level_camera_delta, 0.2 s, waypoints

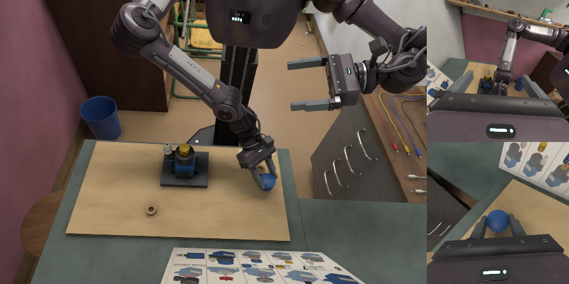R 208 720 381, 45 71 -55, -77 0 -64, 48. L 203 390 445, -95 29 10, 8 -10 99, 110. Base. Camera 783, 5 81 58, 100 -6 0

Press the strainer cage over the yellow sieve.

R482460504500500500491 L500500500500500500500 B500500500
